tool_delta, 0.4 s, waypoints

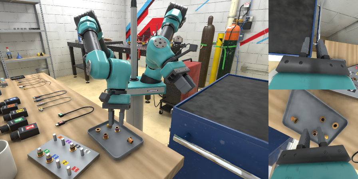R -66 318 481, -4 93 -37, -99 1 11, 25. L 189 193 506, 51 62 -59, -72 -7 -69, 25. Camera 1250, 0 37 93, 100 0 0

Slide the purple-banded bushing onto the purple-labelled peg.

R492501523499500500500 L500500500
